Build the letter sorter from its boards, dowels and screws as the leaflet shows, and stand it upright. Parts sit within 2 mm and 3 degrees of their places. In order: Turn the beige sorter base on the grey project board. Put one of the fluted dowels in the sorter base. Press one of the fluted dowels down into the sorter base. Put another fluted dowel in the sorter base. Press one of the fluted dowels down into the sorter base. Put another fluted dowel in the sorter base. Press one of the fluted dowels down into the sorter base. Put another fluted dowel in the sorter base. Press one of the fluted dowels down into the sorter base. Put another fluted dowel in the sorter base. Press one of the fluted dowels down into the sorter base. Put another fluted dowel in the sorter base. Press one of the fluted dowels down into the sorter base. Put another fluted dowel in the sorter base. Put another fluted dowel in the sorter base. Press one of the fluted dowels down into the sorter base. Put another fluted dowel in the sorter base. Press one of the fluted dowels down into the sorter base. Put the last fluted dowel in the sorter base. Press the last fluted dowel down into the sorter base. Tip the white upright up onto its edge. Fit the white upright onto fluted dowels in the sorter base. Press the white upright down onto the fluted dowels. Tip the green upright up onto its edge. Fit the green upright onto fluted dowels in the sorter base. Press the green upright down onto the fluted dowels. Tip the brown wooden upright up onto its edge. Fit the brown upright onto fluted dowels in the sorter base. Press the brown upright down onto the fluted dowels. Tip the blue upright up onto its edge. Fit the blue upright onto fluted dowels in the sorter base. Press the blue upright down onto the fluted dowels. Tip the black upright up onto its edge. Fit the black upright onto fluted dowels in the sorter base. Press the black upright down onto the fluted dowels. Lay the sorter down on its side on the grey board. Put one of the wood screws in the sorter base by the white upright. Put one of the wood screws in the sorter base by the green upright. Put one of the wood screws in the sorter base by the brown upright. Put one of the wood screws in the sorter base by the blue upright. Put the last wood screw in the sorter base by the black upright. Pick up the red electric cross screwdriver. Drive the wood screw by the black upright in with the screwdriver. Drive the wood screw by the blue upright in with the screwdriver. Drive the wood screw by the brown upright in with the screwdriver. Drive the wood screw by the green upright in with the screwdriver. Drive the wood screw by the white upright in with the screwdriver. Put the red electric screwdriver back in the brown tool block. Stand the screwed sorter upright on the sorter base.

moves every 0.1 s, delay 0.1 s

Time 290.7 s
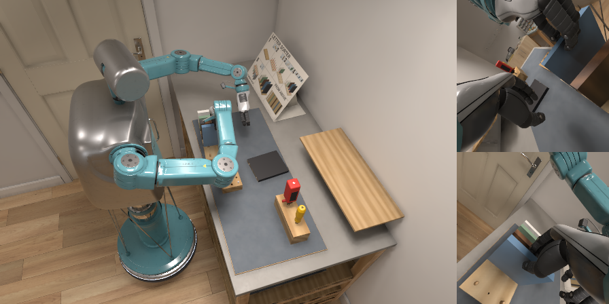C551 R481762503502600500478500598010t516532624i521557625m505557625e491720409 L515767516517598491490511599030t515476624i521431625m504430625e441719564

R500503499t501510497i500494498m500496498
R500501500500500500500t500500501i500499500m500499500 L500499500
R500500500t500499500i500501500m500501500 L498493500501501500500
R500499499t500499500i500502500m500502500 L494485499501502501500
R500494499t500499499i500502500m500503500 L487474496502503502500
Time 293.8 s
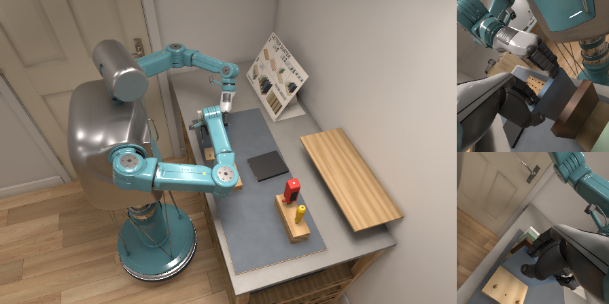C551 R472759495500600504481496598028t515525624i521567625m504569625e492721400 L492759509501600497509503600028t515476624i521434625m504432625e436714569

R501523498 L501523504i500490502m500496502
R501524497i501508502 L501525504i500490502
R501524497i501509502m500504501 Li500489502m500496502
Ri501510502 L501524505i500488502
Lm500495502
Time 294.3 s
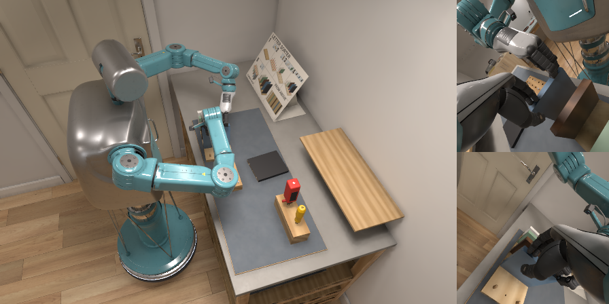C551 R472760495500600505481495598028t515525624i521567625m505569625e492721399 L492760509501600497509503600028t515476624i521434625m504432625e436715569

Ri501511502 Li500487502
Rm499503502
Ri501511503 Li500487503
Ri501512503 Li500487503
Li500486503
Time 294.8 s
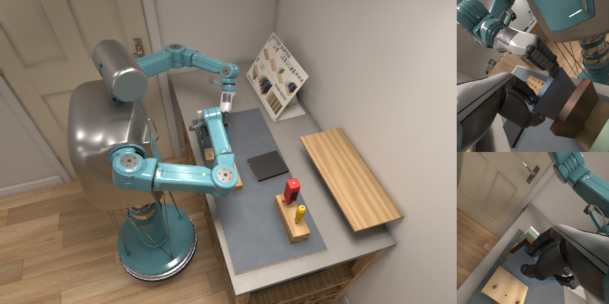C551 R472760495500600505481495598028t515525624i521567625m504569625e492722399 L492760509502600496509503600029t515476624i521433625m504430625e436715569

Ri502513503
hold
Ri502514503 Li500485502
hold
R501520498i502515502 L501520503
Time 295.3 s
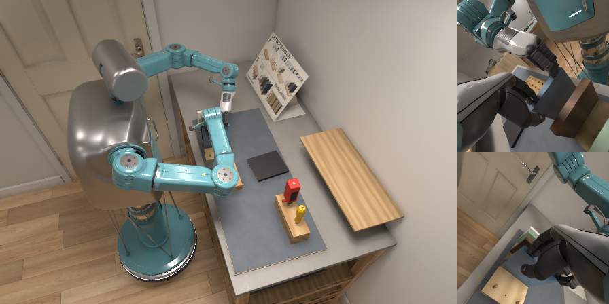C551 R472760495500600505481495598029t515525624i521567625m504570625e492721399 L492760509501600496509503600030t515476624i521432625m504430625e436715569

R501513498 L501513502i499484503
R501505499i502515502 L501506501
R501498500i502514502m500501501 L500499500m500499502
R500489501i501509501 L500490499e502489500
R500478501i499494499m500499500 L500479499i501496500m500502500
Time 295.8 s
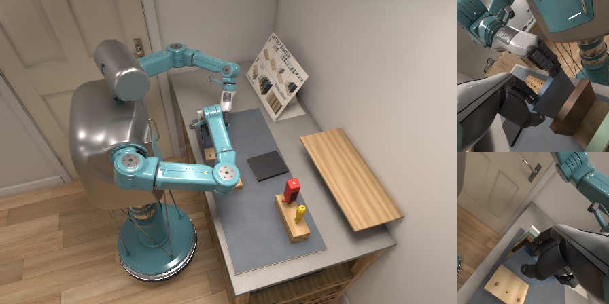C551 R472759494500600501481499598037t515525624i523581627m504572627e492720400 L492759510500600499509501600038t515476624i520419628m504427627e436714569

R500478500i498489498m500498499 L500478499i501508499m500503498
R500489500i499490498m500498499 L500489500i501511498
Li500511498
Ri500498500
Ri500499500
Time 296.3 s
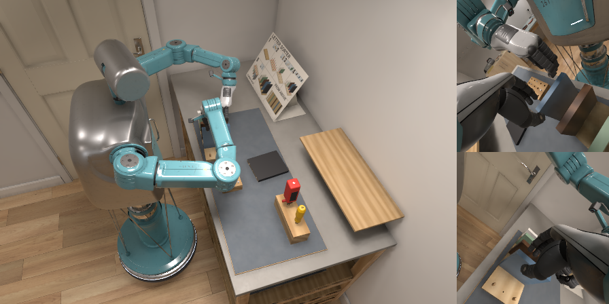C551 R472752494500600500481500598030t515525624i521570625m504570626e493716402 L492752510501600500509500600031t515476624i521429626m504430625e437710570

hold
hold
L500502500
R500502500 L500503499
hold
L500501500
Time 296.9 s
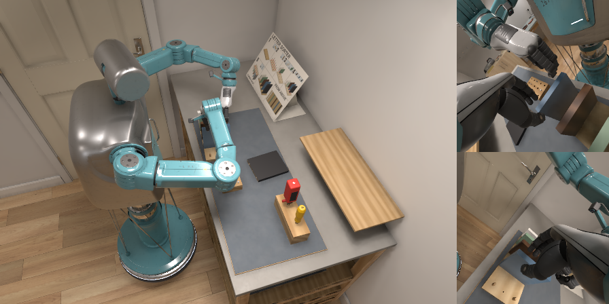C551 R472752494500600500481500598030t515525624i521570625m504570626e493716402 L492753510501600500509500600030t515476624i521431626m504430625e437710570

R501501500
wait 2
Lt515494500i501490501m500495501
Lt539476492i502466497m500474504
Lt549456477i504440482m500442495
Lt534443462i504443474m500430479
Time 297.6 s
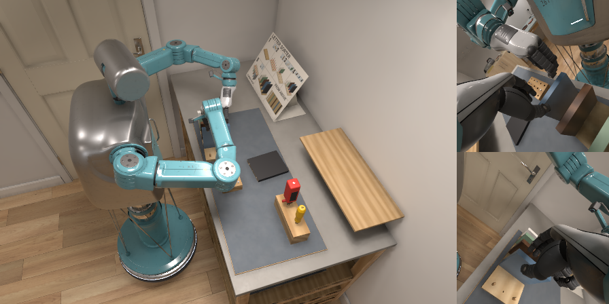C551 R472752494500600500481500598030t515525624i521570625m504570626e493716402 L492752510501600500509500600038t544462622i523407625m504412629e437710570

Lt501441456i503464477
Lt486461470i502486487m501475481
Lt489485489i501496496m501495495
Lt494499502i501503503m500508507
Lt496508511i502510509m500552522
